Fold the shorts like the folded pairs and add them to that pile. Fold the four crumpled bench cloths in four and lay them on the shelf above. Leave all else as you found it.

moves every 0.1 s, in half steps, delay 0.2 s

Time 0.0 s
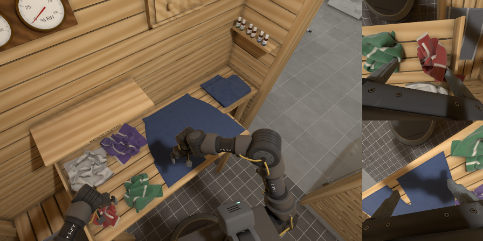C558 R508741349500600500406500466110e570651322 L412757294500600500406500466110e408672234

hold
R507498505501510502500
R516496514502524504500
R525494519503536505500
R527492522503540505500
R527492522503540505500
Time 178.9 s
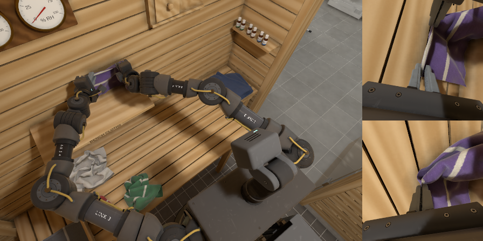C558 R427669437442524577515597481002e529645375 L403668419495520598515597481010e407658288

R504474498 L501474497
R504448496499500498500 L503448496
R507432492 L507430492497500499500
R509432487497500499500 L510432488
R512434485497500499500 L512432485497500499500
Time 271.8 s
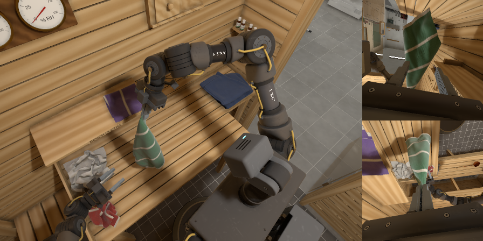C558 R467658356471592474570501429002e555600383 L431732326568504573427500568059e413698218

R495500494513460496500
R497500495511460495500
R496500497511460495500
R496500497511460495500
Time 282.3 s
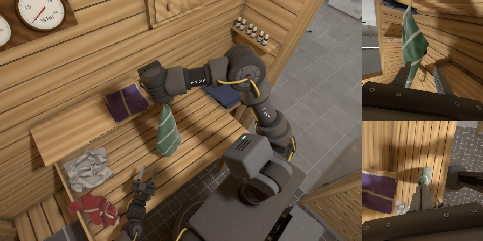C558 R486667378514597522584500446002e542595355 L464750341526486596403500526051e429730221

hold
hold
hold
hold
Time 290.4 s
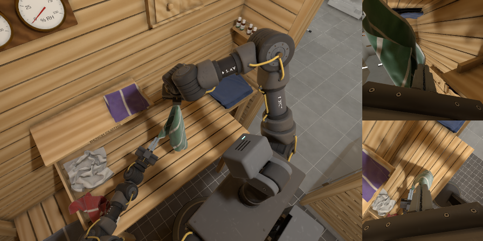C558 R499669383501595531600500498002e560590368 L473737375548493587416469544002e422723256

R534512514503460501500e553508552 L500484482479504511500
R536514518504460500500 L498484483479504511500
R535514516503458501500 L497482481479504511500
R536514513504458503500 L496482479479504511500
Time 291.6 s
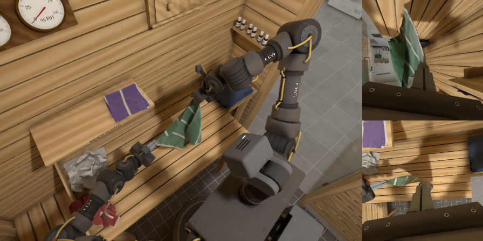C558 R519679391472592526569500573002e594599395 L472726364550541577426474562002e409689255

R529524512502460504500 L505474488479504513500
R526524512502460504500 L505474488479504513500
R528524511501460502500e560552530 L506472486479504511500
R527524509501460502500e561552528 L508472485479504511500e508424530
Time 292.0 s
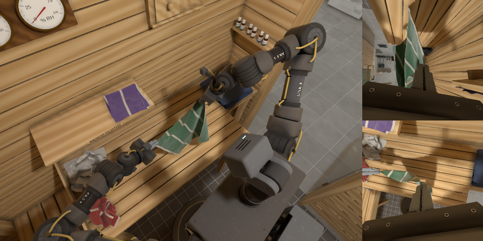C558 R525683394463591519546500589002e606608403 L473721362547555569429477567002e409677259

R527524509502460504500e558558527 L506470486479502511500
R527526509502460504500e555560526 L508470485479504511500
R526526512500460504500e553560520 L506470486479504511500
R524524508500458504500 L507474487479504511500
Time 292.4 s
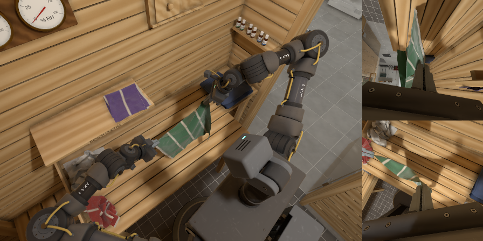C558 R530688396458590509520500598002e617618409 L474716359544568559432482571002e410663265

R521522505499458503500 L508476489479504511500
R520520504499460503500 L511478490479504511500
R518518504499460503500 L511476490479504513500
R520520504500460504500 L512478492479502513500
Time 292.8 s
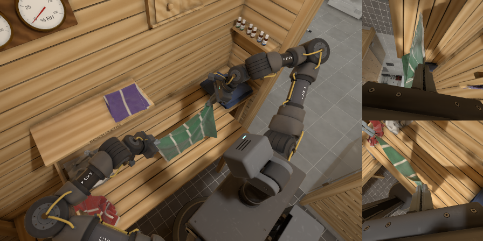C558 R535693397455589496492501600002e627630412 L476711356540578547435487575002e414651270

R520520504499460503500 L514476493479502511500
R520520504499458503500 L517476494479504511500
R520522504499458503500 L518474496479504511500
R520522504500460504500 L517476494479504511500
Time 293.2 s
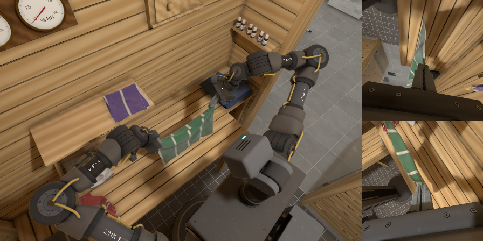C558 R539697398455588483465501594002e632639414 L479706355534587535437493578002e420640278

R520520504499462503500 L517478494480504510500
R513512503499474503500 L512484496487502506500
hold
L499500498498500501500
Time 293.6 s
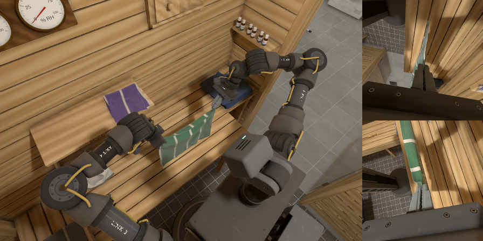C558 R543701399460587471442500581002e634644415 L482702354528594522440499580002e428631285

hold
hold
hold
hold
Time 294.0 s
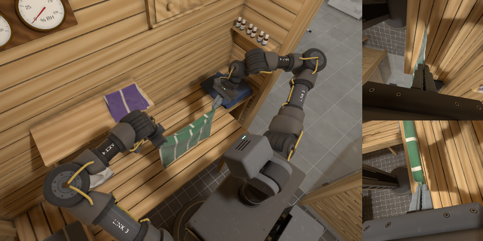C558 R543701399460586470440500580002e634645415 L482701354527594521440500580002e430629286

hold
hold
hold
hold
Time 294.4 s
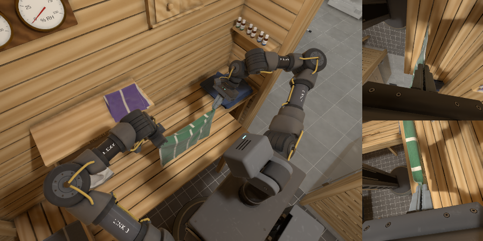C558 R543701399460586470440500580002e634645415 L482701354527594521440500580002e430629286

hold
hold
hold
hold
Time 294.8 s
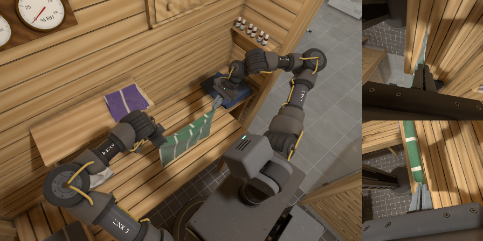C558 R543701399460586470440500580002e634645415 L482701354527594521440500580002e430629286

hold
hold
hold
hold
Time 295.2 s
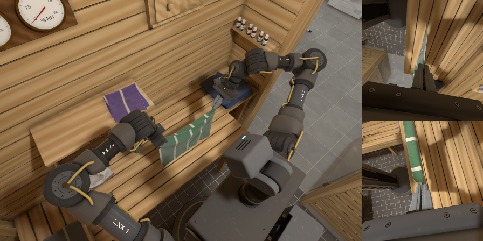C558 R543701399460586470440500580002e634645415 L482701354527594521440500580002e430629286

hold
R504512494494500510500 L504510494
R508524489485500519500 L507522487501500497500
R514530488479500526500 L510528484
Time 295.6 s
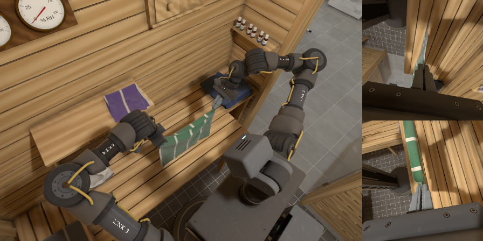C558 R543701399459586470440500580002e634645415 L482701354527594521440500580002e430629286

R516530487479500526500 L511530486501500497500
R513530487479500526500 L511528486502500499500
R512530485479500526500 L510530484502500499500
R511528486480500528500 L507530483503500496500
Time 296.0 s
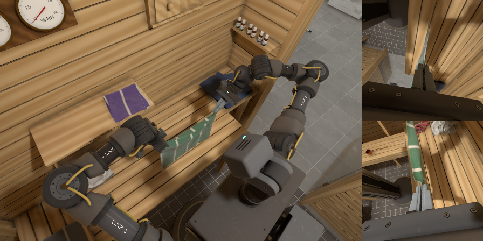C558 R545707396446574459440500580002e644659413 L484707351528593521440500580002e428633286

R512526487481500525500 L508528485e491514496
R510518493488500517500 L505518488e496506497
R504506498495500507500
hold
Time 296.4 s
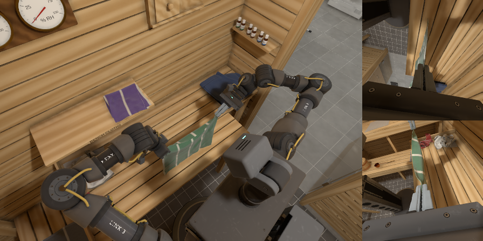C558 R547713394434557451440500580002e654672407 L486713348530593523440500580002e425637285

hold
R499500498
hold
hold
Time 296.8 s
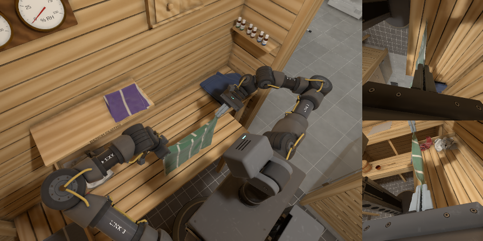C558 R547713394433556450440500580002e655674406 L486713348530593523440500580002e425637285

R501500497
hold
hold
hold
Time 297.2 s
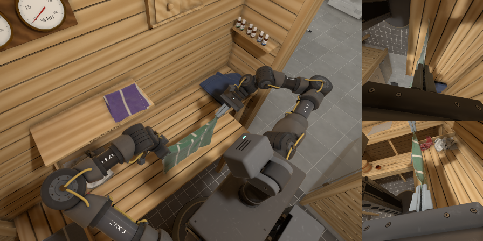C558 R548713394433556450440500580002e655674406 L486713348530593523440500580002e425637285

hold
hold
hold
hold
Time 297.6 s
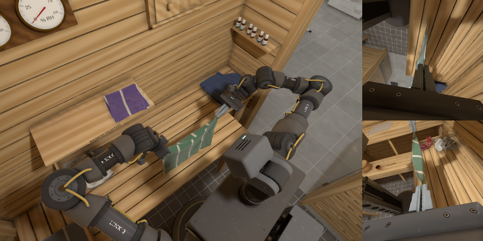C558 R548713393433556450440500580002e655674406 L486713348530593523440500580002e425637285

hold
hold
hold
hold
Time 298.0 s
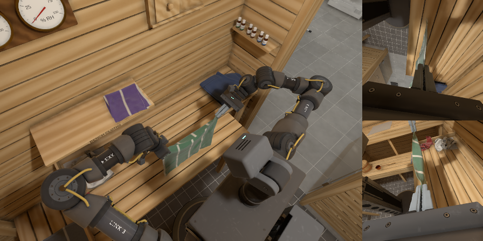C558 R548713393433556450440500580002e655674406 L486713348530593523440500580002e425637285

hold
hold
hold
R500514500501500502500 L497514499503500501500
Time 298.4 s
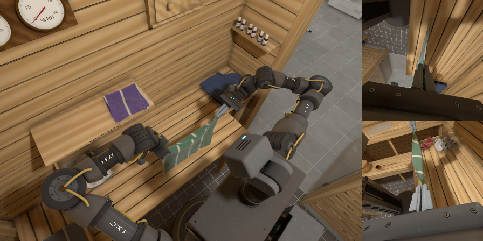C558 R548713393433556450440500580002e655674406 L486713348530593523440500580002e425637285

R500528504503498505500 L496528500505500502500
R499536507502500508500 L494538501507500501500
R497538508504500507500 L493538504509502500500
R493542513505500506500 L489542510510502502500
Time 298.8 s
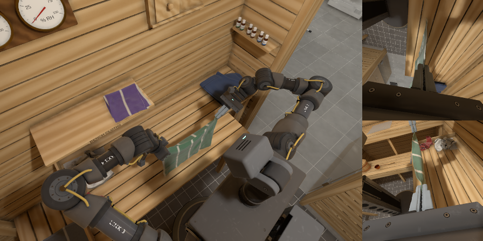C558 R548716394432555451440498580002e656674406 L485716348529592525440498580002e424639285

R488544520509500509500 L484544517511500504500
R477544530509500509500 L474544529511500508500
R471542539512500510500 L469540540512500510500
R465538547512500510500e462492528 L465538547512500510500e499518512
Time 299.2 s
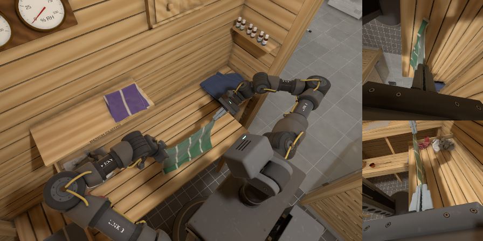C558 R546725397429553453440491580002e655675406 L483725350528591531440492580002e422646286

R465536547512500510500e464500527 L463538547512500510500e500526513
R466538544512500510500 L463538543513500509500
R466540544513502509500 L467540541513500509500
R468542543514502511500 L467542541514498511500
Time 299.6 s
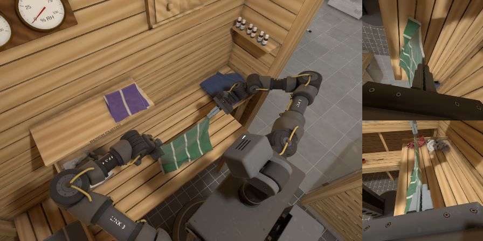C558 R539733406426552456441482578002e648673412 L476733359522590538441482579002e422651288

R467544541516502510500 L467544541515500512500
R470544542516500510500 L469544540515500512500
R469544540514500511500 L469544540515500512500
R469546540515500512500e462526517 L469546540514500511500
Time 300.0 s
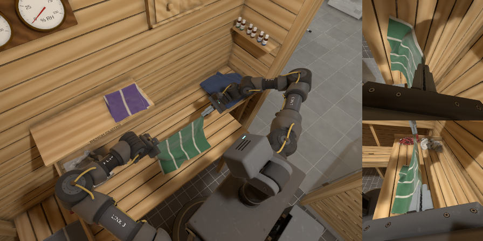C558 R533741414423551462443470576002e640674417 L470741368516587546443470576002e421660290

R471546539515502512500 L468546539514500511500
R471546539514502511500 L470546538514500511500e501542506
R471546539514500511500e473514509 L470546538517500512500e503542505
R470548538514500511500 L470546538517498512500
